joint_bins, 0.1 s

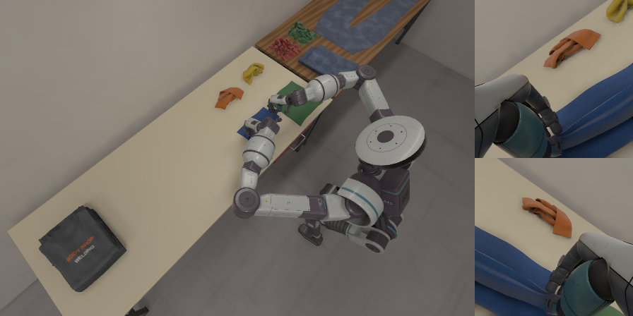R joints 123 47 -87 117 52 -79 73, 761 -119 878, 3 0 -100, 100 -1 3, 2, tips 22 48 151, 30 70 154, 6 71 153. L joints 132 46 -98 117 55 -74 77, 757 106 877, 3 0 -100, -100 1 -3, 3, tips 23 -48 151, 30 -71 153, 6 -71 153. Torso joints 291. Base. Camera 314 772 2178, 27 -33 -90, -74 -67 2

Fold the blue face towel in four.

127 127 128 126 127 129 127 0 128 128 128 128 128 128 128 128 128 126 128 128 126 127 130 127 0 128 128 128 128 128 128 128 128 128 128 128 128 128
